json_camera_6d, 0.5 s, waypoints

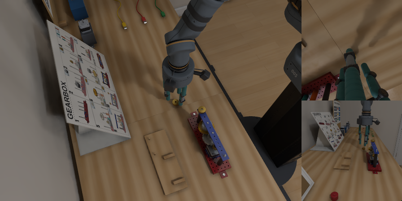R 95 -14 935, 5 49 87, -55 -72 43, 43. Base. Camera 868, -5 -49 -87
{"arm": {"position": [0.095, -0.014, 0.935], "rotation": [-0.836, 0.500, -0.228, -0.547, -0.717, 0.433], "gripper": 0.043}, "base": [0.000, 0.000, 0.000]}

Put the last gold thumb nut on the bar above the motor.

{"arm": {"position": [0.098, 0.003, 0.968], "rotation": [-0.837, 0.496, -0.232, -0.546, -0.720, 0.429], "gripper": 0.043}, "base": [0.000, 0.000, 0.000]}
